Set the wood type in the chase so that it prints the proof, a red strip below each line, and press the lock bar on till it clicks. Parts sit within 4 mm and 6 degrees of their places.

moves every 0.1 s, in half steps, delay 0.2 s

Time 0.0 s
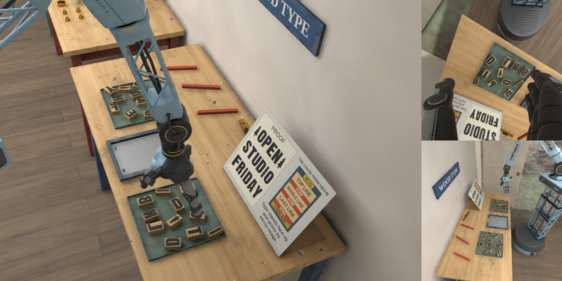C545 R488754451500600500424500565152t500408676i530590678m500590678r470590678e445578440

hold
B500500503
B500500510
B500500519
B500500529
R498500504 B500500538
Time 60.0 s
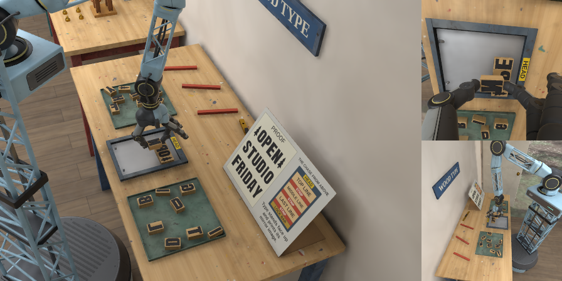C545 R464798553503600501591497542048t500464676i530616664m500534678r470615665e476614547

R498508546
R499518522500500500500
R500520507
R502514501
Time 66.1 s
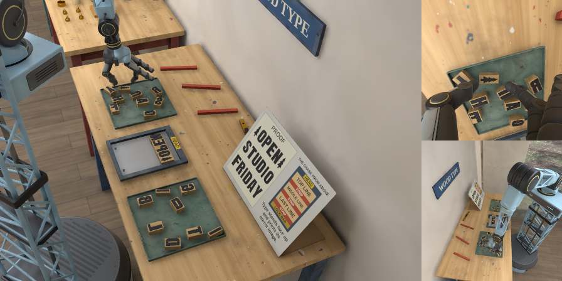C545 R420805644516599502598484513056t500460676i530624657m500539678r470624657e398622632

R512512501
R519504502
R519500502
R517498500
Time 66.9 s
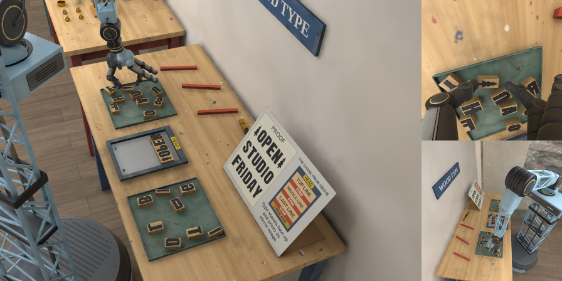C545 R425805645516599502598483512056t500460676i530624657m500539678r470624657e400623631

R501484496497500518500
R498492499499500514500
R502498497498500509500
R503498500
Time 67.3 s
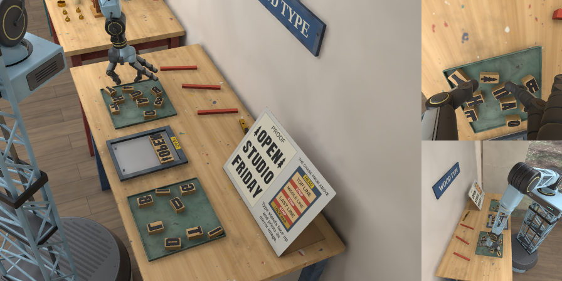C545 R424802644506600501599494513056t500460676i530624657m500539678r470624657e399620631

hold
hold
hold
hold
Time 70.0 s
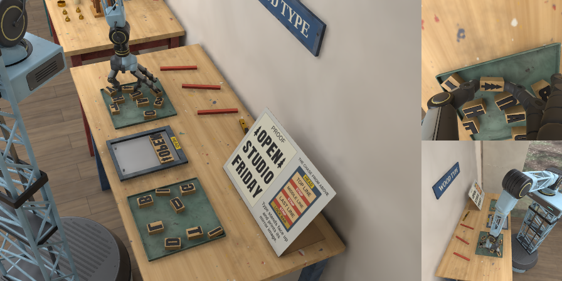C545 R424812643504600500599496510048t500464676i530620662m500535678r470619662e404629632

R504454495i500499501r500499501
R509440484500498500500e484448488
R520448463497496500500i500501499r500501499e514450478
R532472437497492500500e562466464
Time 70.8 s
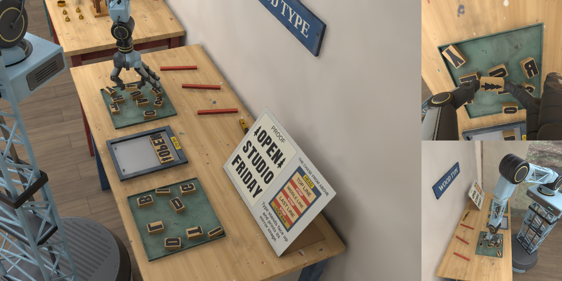C545 R433799626504600498598496518048t500464676i530616665m500535678r470616665e420615620

R546498407496490502500
R548498406497490500500
R548498406496488499500
R546498407496488499500
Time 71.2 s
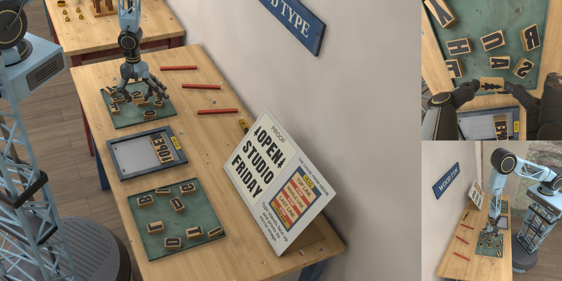C545 R443799607505600496596497526048t500464676i530616665m500535678r470616665e441614605

R545498409496488499500
R548498409496490499500
R544498411496490499500
R536500425497490498500
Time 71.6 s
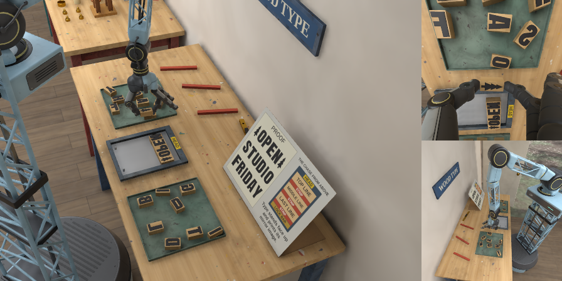C545 R455798584506600493593497536048t500464676i530616665m500535678r470616665e454614591

R529504444498492499500
R517512468
R508518486
R501516496498500499500e510518497
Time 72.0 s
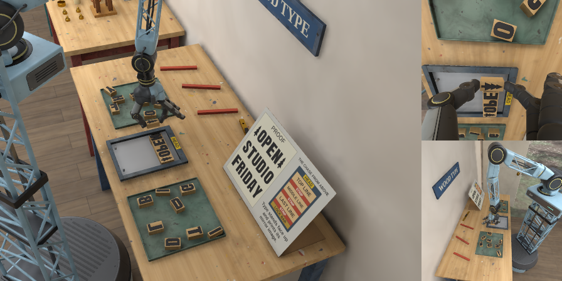C545 R460799574507599493591497540048t500464676i530616665m500535678r470616665e462615580

R500512500
R500508500
R499506502
R499504502
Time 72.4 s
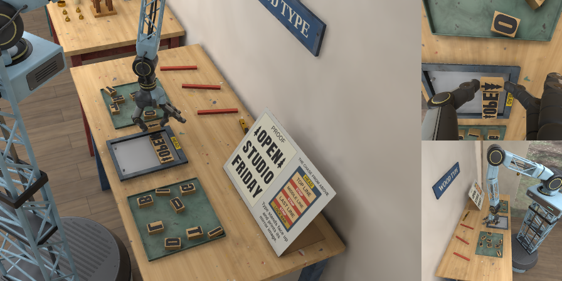C545 R460802574507599492591497540048t500464676i530616665m500535678r470616665e464618580

hold
hold
R500508500502500501500
R498516499503498500500
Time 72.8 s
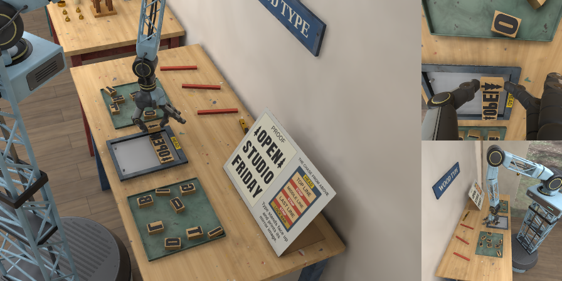C545 R460803574507599492591497540048t500464676i530616665m500535678r470616665e464619580

R500516497
R501512496
R500508497
R500504497
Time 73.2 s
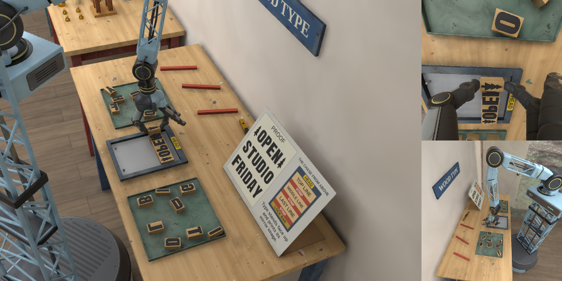C545 R460806573508599493591496541048t500464676i530616665m500535678r470616665e467622578

R502502497
R501504498
R500506500502500501500
R500506500
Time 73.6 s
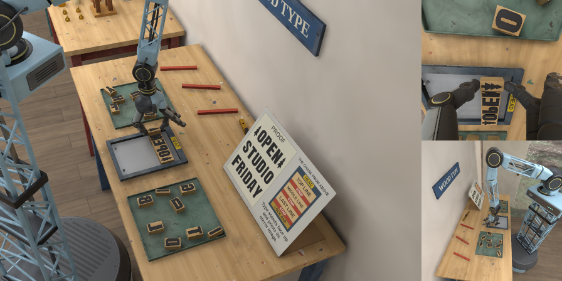C545 R460807573507599493591496541048t500464676i530616665m500535678r470616665e467623577

R500508497503502502500
R500510497508500503500
R501512498509500504500
R502510497509500504500
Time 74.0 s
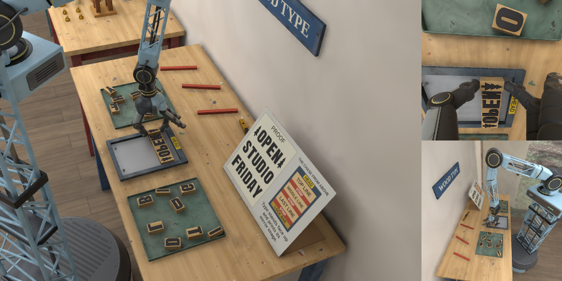C545 R460809573505600497591496541048t500464676i530616665m500535678r470616665e471625572

R501508498509500504500
R501504498509500502500
hold
hold
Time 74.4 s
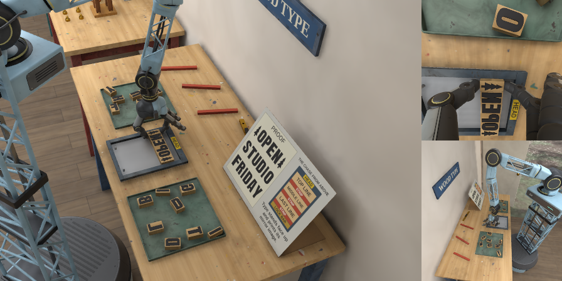C545 R460811573503600502591496541048t500464676i530616665m500535678r470616665e476628561

hold
hold
hold
R498502499
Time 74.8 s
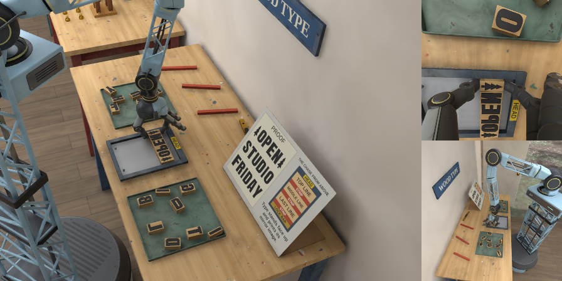C545 R460811573503600503591496541048t500464676i530616665m500535678r470616665e477628559

R498502499
hold
hold
Rt500501500i500502498m500498500r500502498
R500502500t500501500i500501500m500499500r500501500
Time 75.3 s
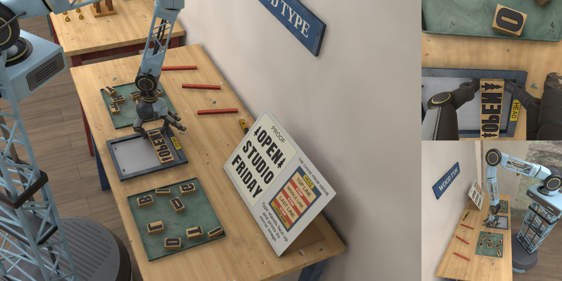C545 R460811572503600503591496541048t500464676i530615665m500535678r470615665e477628559

Rt500499500m500501500
R500496500i500501499m500501500r500501499
R500478500t500498500i500500501m500501500r500500501
R502460501t500498500i500501500m500502500r500501500
R518450513499490502500t500497500
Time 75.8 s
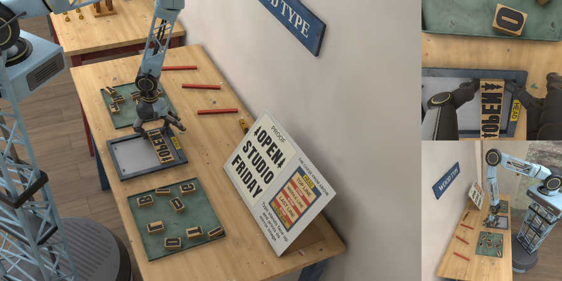C545 R460810572503600503591496541050t500463676i530616664m500536678r470616665e477627559

R538452526499476502500i500505496r500505496
R565470543499462502500t500498500i500507494r500507494
R584488555499452502500i500507494r500507494
R595498563500446500500r500505496
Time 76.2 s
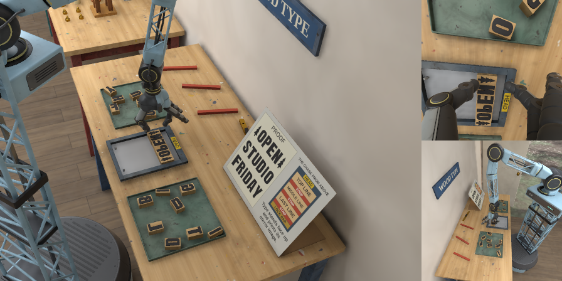C545 R466801576502600503586496551054t500461676i530618663m500538678r470618663e470616566

R597498564498444499500i500505496r500505496
R595498560498444499500
R594496562498446499500
R595498560498446499500
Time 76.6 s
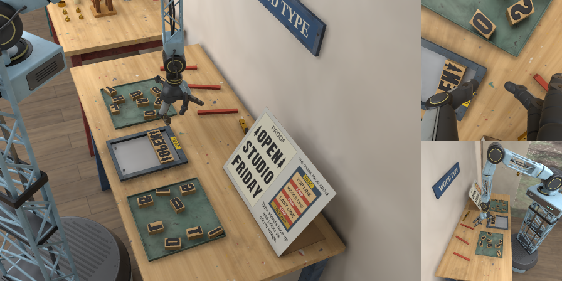C545 R486800590501600503558497581055t500460676i530623659m500538678r470624658e465618577

R595498563501446498500r500502498e506536512
R595498563501446498500e511540506
R592498561501446498500
R584498555500452497500r500503497
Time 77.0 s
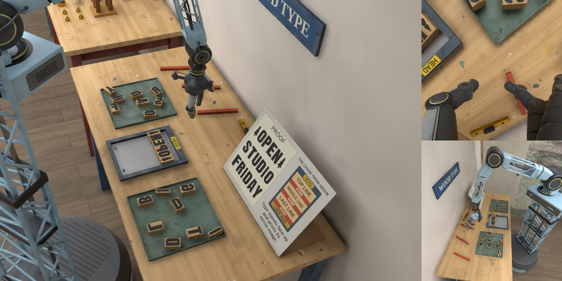C545 R509799605499600502515498599055t500460676i530625657m500538678r470623659e466625580

R570500547500460497500
R545510531501474498500
R522518514501488498500
R506518505
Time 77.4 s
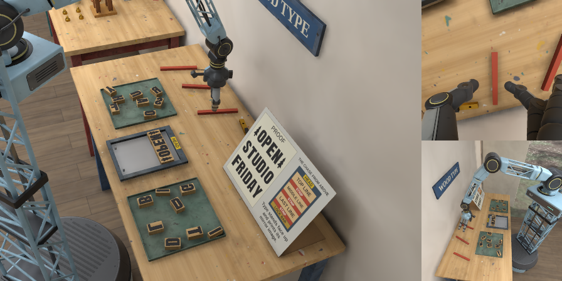C545 R523799614499600501486499599055t500460676i530625657m500538678r470623659e469635579

R500510503
R497506500
R498504499
hold
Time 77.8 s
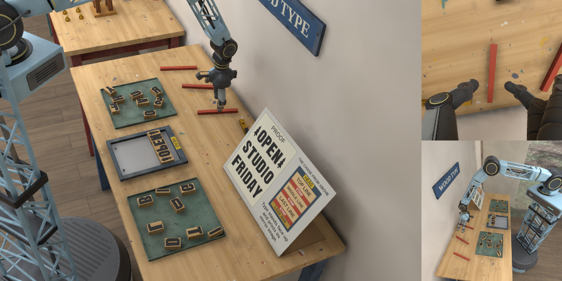C545 R524802615500600501484499599055t500460676i530625657m500538678r470622659e470638579

hold
hold
hold
hold
R500500503
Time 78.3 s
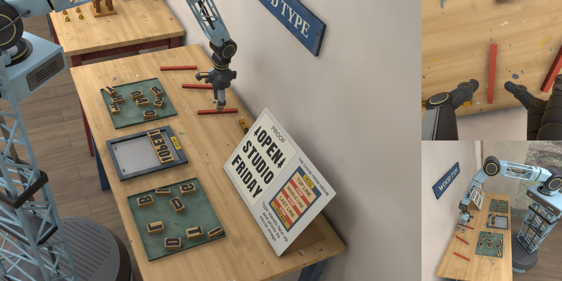C545 R524803615500600501484499599055t500460676i530625657m500538678r470622659e470638579

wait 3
Rt500503500m500497500r500502498
R500502500t500507500m500493500
R503506500t500510500m500490500
R503506500t500511500m500489500
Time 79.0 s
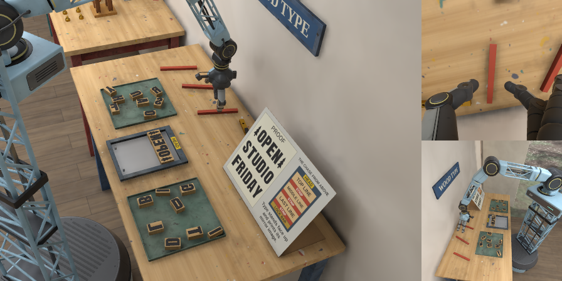C545 R524803615500600501484499599053t500461676i530625657m500537678r470622659e470638580

R500506500t500501500m500499500
R500506500t500509498i500497502m500487496r500501499
R502506501t500501500i500500499m500499500r500503497
R502506501t500504501i500501499m500497501
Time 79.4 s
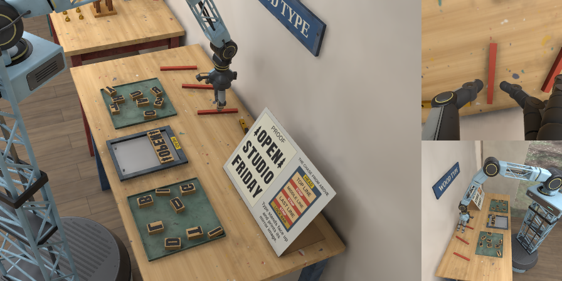C545 R525804615500600501484499599035t500469676i530625657m500528678r470621660e470640580

R502506501t500503501m500500502
R502506501500502500500t500509498i500499502m500486496r500503498
R503504500t500521492i500494506m500468486r500499501
R501506498t500502500i500499500m500498500r500504497
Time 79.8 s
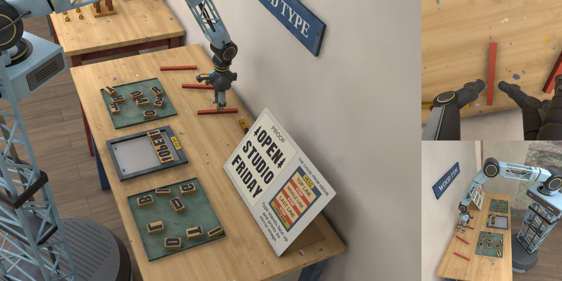C545 R525806616500600501484499599026t500474676i530625656m500523678r470621661e470641580

R500506500t500495502i500502498m500512504
R500506500
R502506501m500509503
R502508501r500502498
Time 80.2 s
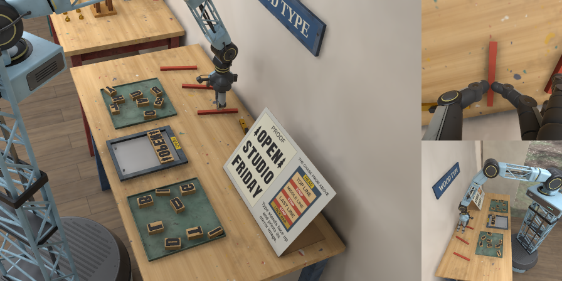C545 R526807616500600501485499599018t500478675i530624657m500519677r470623659e471643580

R502520501
R500530500
R498532499
R500524500r500503497
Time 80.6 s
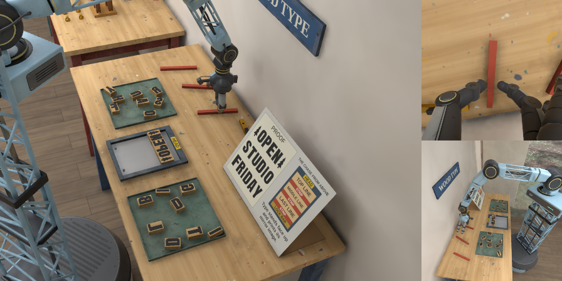C545 R526810616500600501485499599023t500476676i530625656m500522678r470623659e471647580

R500514500
hold
Rt500499501
hold
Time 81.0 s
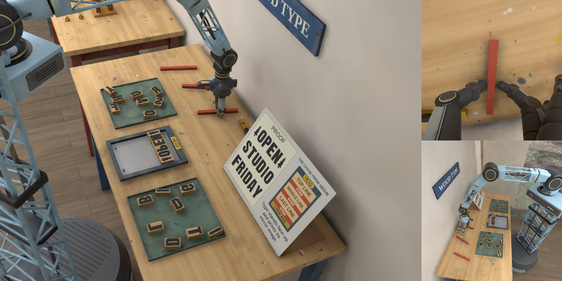C545 R526814616500600501485499599023t500476675i530625656m500522678r470623659e471649580

R500508500t500500501m500498500r500502498
R500504500t500504501m500495500
R500498500
Rt500504500m500495500
Rt500502499i500499501m500498499
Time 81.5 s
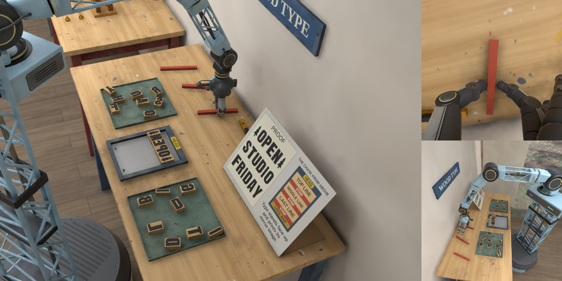C545 R526813616500600501485499599019t500477676i530625656m500519678r470622660e471649580

Rt500503499i500495504m500495498r500501499
Ri500493506r500498501
Rt500503499i500493506r500497502
Ri500493506r500498501
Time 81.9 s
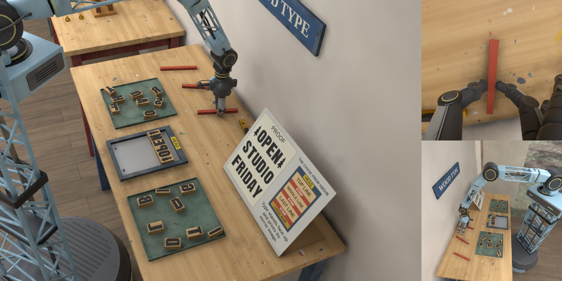C545 R526813616500600501485499599014t500479676i530623659m500517678r470621661e471649580

Ri500493505r500501499
hold
hold
R500484500i500498501r500504497
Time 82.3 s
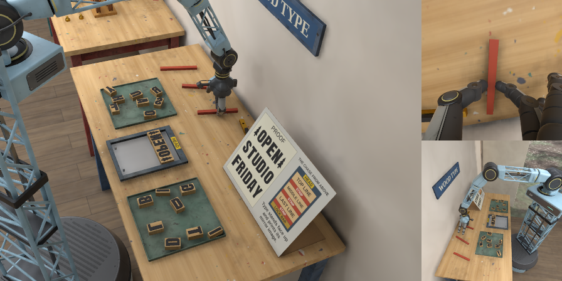C545 R526813616500600501485499599014t500480676i530614666m500517678r470613667e471649580

R500464500
R498440499
R490428493500496500500
R471444476500480500500
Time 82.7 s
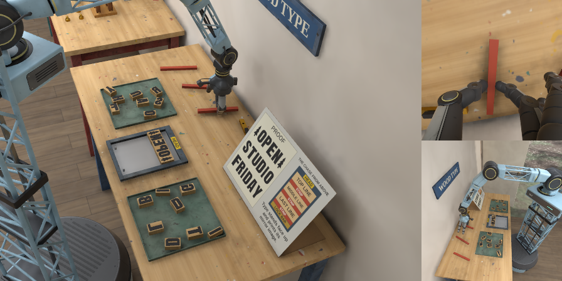C545 R526806616500600502485498599014t500480676i530611667m500517678r470614666e471642579

R447472453500462500500
R430492436500452500500
R422496430501446498500
R419500428501444498500
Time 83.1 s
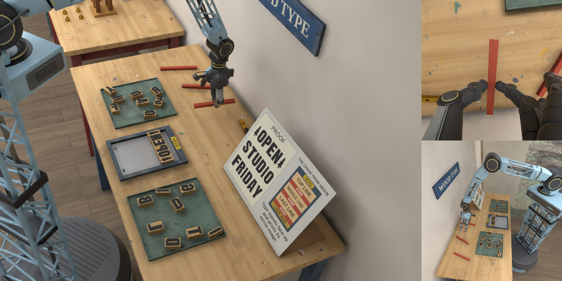C545 R516799607501600502461498592014t500480676i530611667m500517678r470615665e471628573

R419500428501442498500
R420502426500444500500
R419502428502444501500
R419502428503444500500
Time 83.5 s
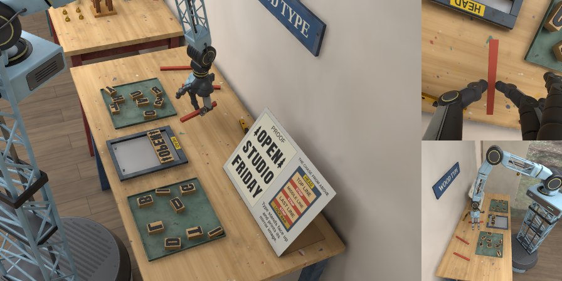C545 R501799593502600503430499571014t500480676i530611667m500517678r470615665e472620565

R419500428503444500500
R419500428500444500500
R421500429500444500500
R420502426502444501500
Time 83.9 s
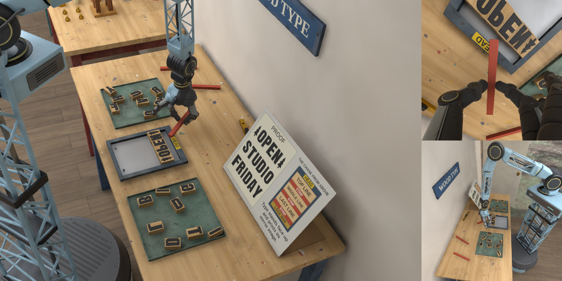C545 R484799577501600505407499536014t500480676i530611667m500517678r470615665e472615562

R420502426502444501500e495504514
R420502426502444501500e491510528
R422502430502446501500e487518540
R429504438502452501500
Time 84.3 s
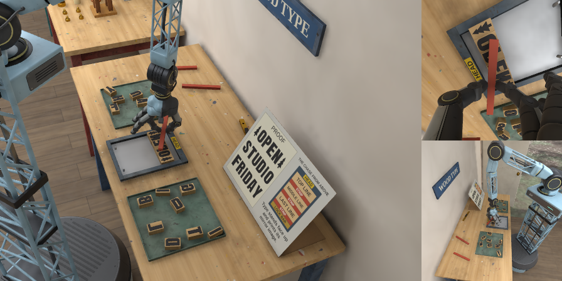C545 R464799559498600507401499488014t500480676i530611667m500517678r470615665e470616566

R444508448502460501500
R467518468499476502500
R485524486
R497520498
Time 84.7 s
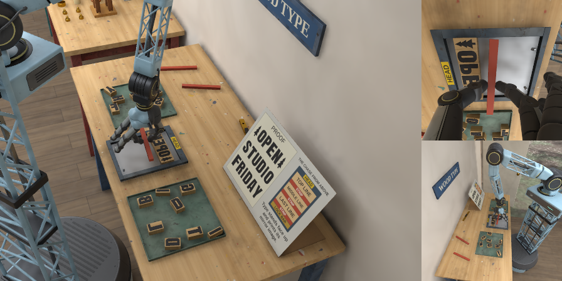C545 R453801549495600507408498460014t500480676i530611667m500517678r470615665e468622575

R500514500500500500500
R500510500
R500508500
hold
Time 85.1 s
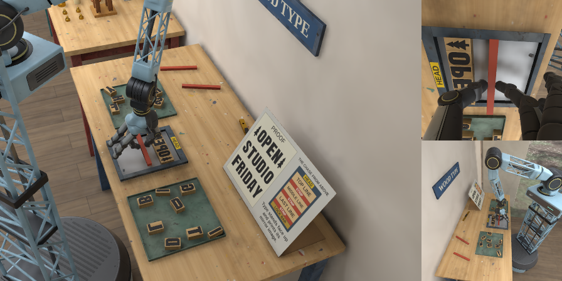C545 R452805548495600507409498459014t500480676i530611667m500517678r470615665e468626577

R500502500
hold
hold
hold
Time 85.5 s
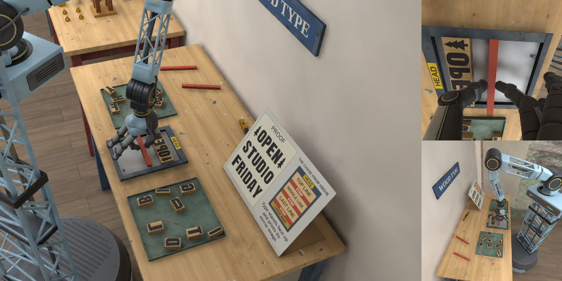C545 R452806548495600506409498459014t500480676i530611667m500517678r470615665e468627577

R499502502
R499504502500500497500
R499508502
R497510500
R501510496
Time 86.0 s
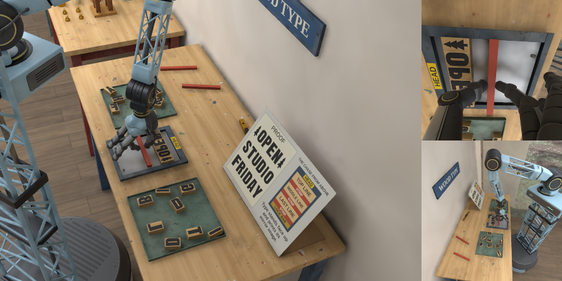C545 R452806549496600506409499459014t500480676i530611667m500517678r470615665e467629580

R503506492
R502506494
R501508498498500499500
R499508502494500498500
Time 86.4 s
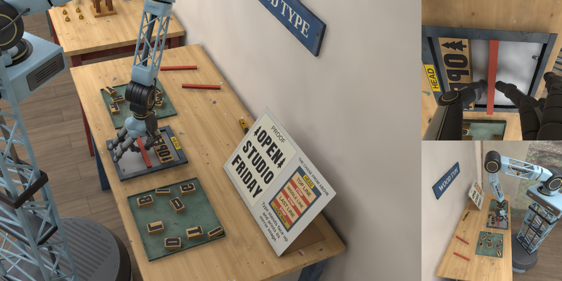C545 R452808548496600506409499459014t500480676i530611667m500517678r470615665e468631580

R499508502492500497500
R499510502492500497500
R498510503492498497500
hold
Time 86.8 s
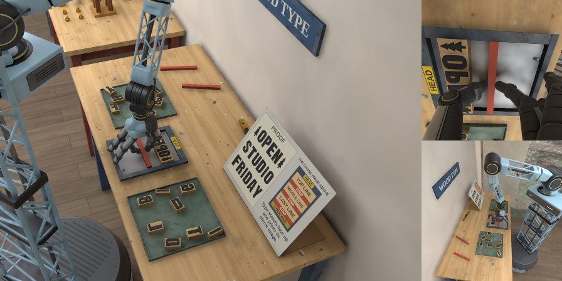C545 R452811548498600502409499459014t500480676i530611667m500517678r470615665e465634586

R499502502497500498500
hold
hold
R500502500m500497499r500501499
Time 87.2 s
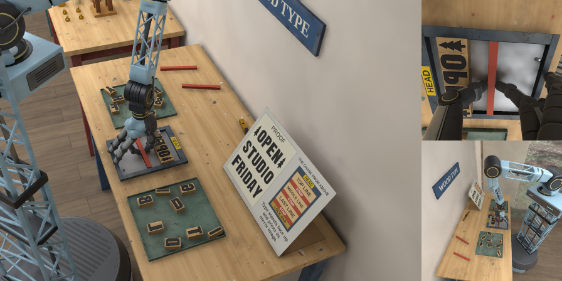C545 R452811548499600499409499459014t500480676i530611667m500517678r470615665e462635590

Rt500501500m500499500
Rt500499500m500501500r500501500
R500496500
R500480500t500498500m500501500
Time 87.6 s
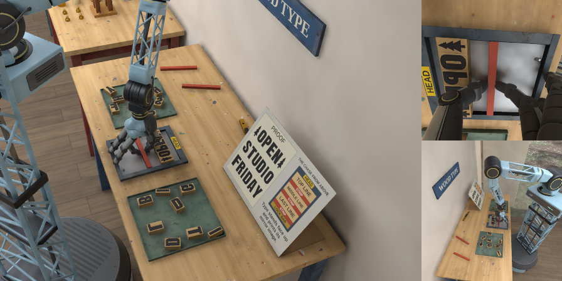C545 R452812548499600499409499459014t500480676i530611667m500517678r470613667e462635591

R498466499500502500500m500501500r500501499e502458484
R498462499500510500500t500497500i500503498m500504500r500503498e506456472
R498470499500524500500i500508494r500506495e509458472
R494482498500546500500i500510493r500507494
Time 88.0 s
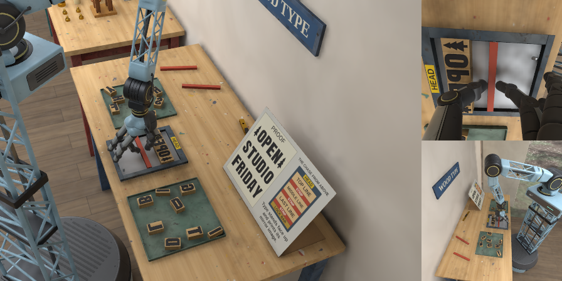C545 R452807548499600499408499460017t500478676i530611667m500519678r470615665e462629588

R492494497500566500500i500509493m500502500r500505495
R492500497502576501500t500499500i500507495r500505496
R492500494502578501500r500507494
R491500496500578500500r500505496e530494440
